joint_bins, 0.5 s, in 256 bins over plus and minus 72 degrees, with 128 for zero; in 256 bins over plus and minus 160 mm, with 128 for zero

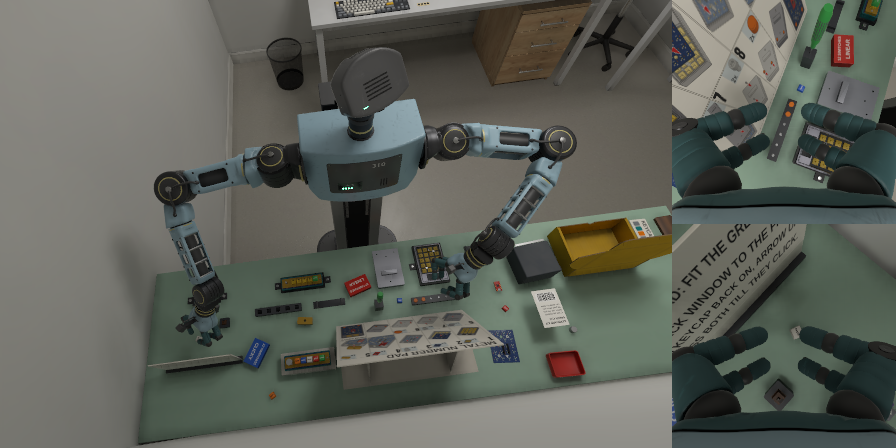R joints 85 92 -123 102 -144 44 2, 412 -577 876, 39 -42 -82, -74 -68 0, 27, tips 19 -22 109, 19 21 109, -19 22 109, -19 -22 109. L joints 56 86 -76 131 -84 43 -125, 382 183 989, 20 -58 -79, -94 -33 0, 29, tips 19 22 109, 19 -23 109, -19 -22 109, -19 23 109. Torso joints 772. Base. Camera 677 -94 2055, -46 0 -89, 12 99 -6

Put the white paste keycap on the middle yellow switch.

120 119 125 107 125 108 130 61 128 128 128 128 128 128 128 128 128 128 128 128 128 128 128 128 128 128 128 66 128 128 128 128 128 128 128 128 128 128 128 128 128 128 128 128
